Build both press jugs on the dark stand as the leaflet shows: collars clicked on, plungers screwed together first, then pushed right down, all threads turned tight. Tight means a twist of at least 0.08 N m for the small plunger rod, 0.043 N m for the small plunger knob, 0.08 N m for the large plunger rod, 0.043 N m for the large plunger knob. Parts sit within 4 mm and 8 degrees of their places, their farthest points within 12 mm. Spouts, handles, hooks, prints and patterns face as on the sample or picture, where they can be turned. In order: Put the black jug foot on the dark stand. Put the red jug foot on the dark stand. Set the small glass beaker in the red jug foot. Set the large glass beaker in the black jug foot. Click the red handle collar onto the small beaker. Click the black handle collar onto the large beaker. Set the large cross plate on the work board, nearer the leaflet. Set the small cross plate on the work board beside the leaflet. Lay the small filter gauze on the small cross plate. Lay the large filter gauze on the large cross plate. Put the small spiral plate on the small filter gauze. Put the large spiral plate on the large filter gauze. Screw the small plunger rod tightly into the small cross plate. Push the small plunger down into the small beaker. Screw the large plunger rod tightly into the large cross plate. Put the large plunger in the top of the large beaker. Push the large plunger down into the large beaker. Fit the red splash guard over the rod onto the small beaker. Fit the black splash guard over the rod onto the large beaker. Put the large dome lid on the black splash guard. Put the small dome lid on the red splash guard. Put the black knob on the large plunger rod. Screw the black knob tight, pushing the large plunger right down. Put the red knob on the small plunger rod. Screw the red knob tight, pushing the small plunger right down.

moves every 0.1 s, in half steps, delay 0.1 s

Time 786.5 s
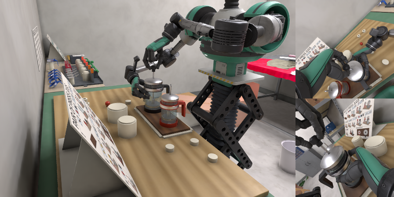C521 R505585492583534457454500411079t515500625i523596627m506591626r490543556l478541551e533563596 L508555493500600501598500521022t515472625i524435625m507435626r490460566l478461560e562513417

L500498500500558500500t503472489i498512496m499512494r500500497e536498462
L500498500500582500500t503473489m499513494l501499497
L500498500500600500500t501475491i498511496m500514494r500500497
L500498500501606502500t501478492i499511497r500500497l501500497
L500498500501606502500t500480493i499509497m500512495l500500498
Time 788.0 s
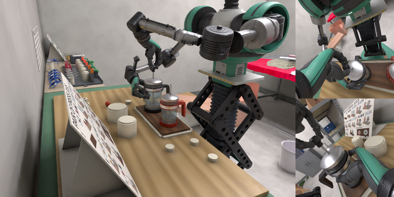C521 R505585492583534457454500411079t515500625i523596627m506591626r490543556l478541551e533564596 L508555492500600500436500423018t515470624i523437625m506435625r490458556l478458551e556520426

Lt499490497i500503499
Lt498494498i500501499m500505498
Lt499495499i500501500m500504499
Lt500497499m500502499
Lt501500500i500500501m500499500
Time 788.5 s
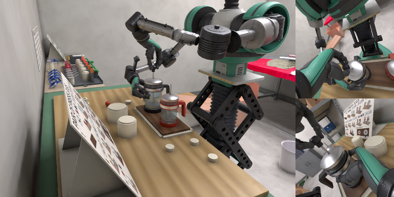C521 R505585493583534457454500411079t515500625i523596627m506591626r490543556l478541551e533564596 L508555492500600500433500426019t515471624i524437625m506435625r490457555l478458551e554519428

L500500500500494500500t500501500i500499500
L500500500500486500500t500501500i500498500m500498500
L500500500500468500500t500502500i500497500m500498500e518500472
Rt500550492i502488502 L501498502500446500500t500505500i500495500m500496500r500501501
L503498500500422500500i500495500r500502503l500500503
L503498500501404502500r500502507l501502505
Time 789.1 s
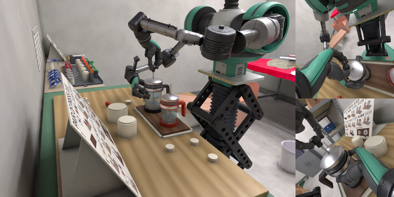C521 R505585492583534457454500411079t515500625i523596627m506591626r490543556l478541551e533564596 L508555492501600499452500412026t515474624i524434625m506432626r490457556l478458551e558520423

L500498500501394502500r500502506l500501503e563492432
L500498500503390500500r500501502l501502505
L498498501503394500500r500500502
L500500503501398502500r500500502
L498500501500398500500l500500502e514488486
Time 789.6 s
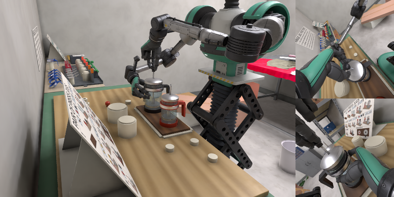C521 R505585492583534457454500411079t514500625i524596627m506591626r490543556l478541551e533563596 L508555492501600500543500410032t515477624i524430625m506430626r490460562l479461558e572517408

L500500500500394500500r500500502
L500500500500390500500r500500502
L498498501501390502500
L498500501501400502500
L500502500500418500500e452488548
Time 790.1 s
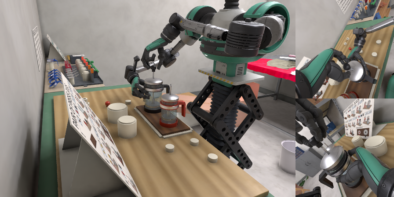C521 R505585492583534457454500411079t514500625i524596627m506591626r490543556l478541551e533564596 L508555493500600501599500484032t515477624i524430625m506430626r490460565l479461560e569514410

L500502500499446498500
hold
L502500499499494498500
hold
Lt500499500m500501500
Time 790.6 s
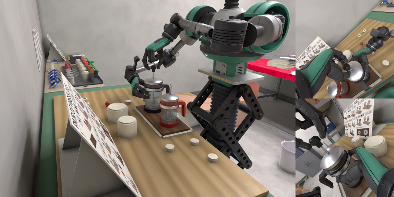C521 R505585492583534457454500411079t514500625i524596627m506591626r490543556l478541551e533563596 L508555493500600501597500525032t515477624i524430625m506430626r490460565l479461560e562513417

Lt500495500i500505500m500506500
Rt502550492i501489501
L500500500500506500500t500495500i500505500m500506500
L500500500500514500500t500499500i499500500m500501500
L500498500500530500500t501491498i499504499m500504498r500500499l500500499
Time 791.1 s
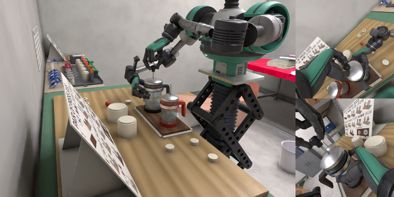C521 R505585492583534457454500411079t514500625i524596627m506591626r490543556l478541551e533563596 L508555493500600501597500523022t515472624i524435625m506436626r490460565l479461560e562513417

L500498500500548500500t502480494i499508497m500508496r500500497l501500497
L500498500500572500500t502479493i499510497m500509496e540500461
L500498500500594500500t502480493m499509496r500500497
L499498498500602500500t502479492i498510497m499510496r500500497l500500498
L500498500501602502500t502480493l500500498
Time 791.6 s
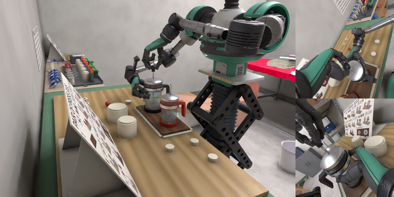C521 R505585493583534457454500411079t514500625i524596627m506591626r490543556l478541551e533564596 L508555493501600500593499462018t515469624i524436625m506437625r491460562l479461557e570514409

L500498500501602502500t501482493m500509496r499500497l500500498
L500498500501602502500t501483494i499509497m500508497r499500497l501499498
L501498502502604499500t500484494m500507497l500499498
L501498502502608499500t499484495m500506497r500499498l500499498
L500500500500610500500t496485495l500499498e444508555
